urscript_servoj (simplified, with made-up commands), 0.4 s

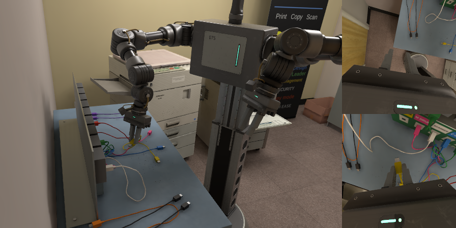R joints 90 17 -111 92 -65 -14 160, 576 -134 179, 24 1 -97, 8 -100 0, 17. L joints 115 55 -105 116 -72 5 123, 529 321 390, 30 -17 -94, -50 -87 -1, 32. Torso joints 920. Base. Camera 1292 590 789, -72 -54 -43, -62 78 6
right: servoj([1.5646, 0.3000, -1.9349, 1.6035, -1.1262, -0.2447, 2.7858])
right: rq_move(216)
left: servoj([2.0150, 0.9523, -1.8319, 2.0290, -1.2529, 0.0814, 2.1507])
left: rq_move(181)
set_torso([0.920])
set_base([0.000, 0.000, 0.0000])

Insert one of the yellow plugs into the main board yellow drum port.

right: servoj([1.2788, 0.1460, -1.7527, 1.2445, -1.2045, -0.7004, 3.0188])
right: rq_move(255)
left: servoj([2.0162, 0.9523, -1.8315, 2.0273, -1.2536, 0.0839, 2.1495])
set_torso([0.919])
set_base([0.000, 0.000, 0.0003])
